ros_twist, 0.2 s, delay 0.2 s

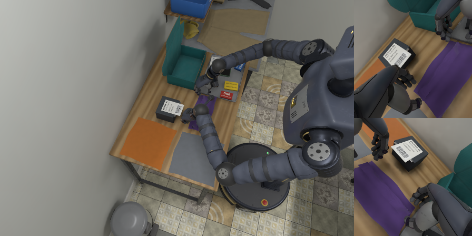R 503 -215 73, -25 3 -97, 95 19 -24, 36, tips 15 21 124, 21 72 125, 4 72 125, -13 72 122, -28 75 110. L 525 -20 73, -26 3 -97, -87 43 25, 36, tips 15 -21 124, 21 -72 126, 4 -72 125, -13 -73 121, -27 -75 109. Base. Camera 462 558 1217, 12 -44 -89, -97 -24 -1

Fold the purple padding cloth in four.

right_twist: {linear: {x: 0.000, y: 0.000, z: 0.000}, angular: {x: 0.00, y: 0.00, z: 0.00}}
right_gripper: {position: 0.036}
right_thumb: {thumb_x: 0.000, thumb_y: 0.000, thumb_z: 0.000}
right_index: {index_x: 0.000, index_y: 0.000, index_z: 0.000}
right_middle: {middle_x: 0.000, middle_y: 0.000, middle_z: 0.000}
right_ring: {ring_x: 0.000, ring_y: 0.000, ring_z: 0.000}
right_little: {little_x: 0.000, little_y: 0.000, little_z: 0.000}
left_twist: {linear: {x: 0.000, y: -0.002, z: 0.003}, angular: {x: 0.00, y: 0.00, z: 0.00}}
left_gripper: {position: 0.036}
left_thumb: {thumb_x: 0.000, thumb_y: 0.000, thumb_z: 0.000}
left_index: {index_x: 0.000, index_y: 0.000, index_z: 0.000}
left_middle: {middle_x: 0.000, middle_y: 0.000, middle_z: 0.000}
left_ring: {ring_x: 0.000, ring_y: 0.000, ring_z: 0.000}
left_little: {little_x: 0.000, little_y: 0.000, little_z: 0.000}
cmd_vel: {linear: {x: 0.000, y: 0.000}, angular: {z: 0.00}}
